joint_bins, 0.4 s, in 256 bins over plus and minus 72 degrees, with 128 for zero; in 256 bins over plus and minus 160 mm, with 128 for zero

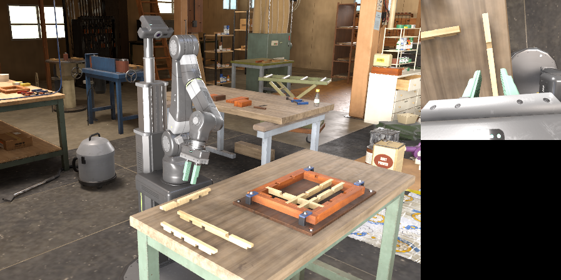R joints 8 16 115 -22 48 -87, 376 -169 89, 2 -28 -96, -100 -6 0, 36. Torso joints 401. Base. Camera 1544 -1032 670, -74 61 -28, 63 77 1

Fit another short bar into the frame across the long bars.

129 127 129 127 126 125 83 128 128 128 128
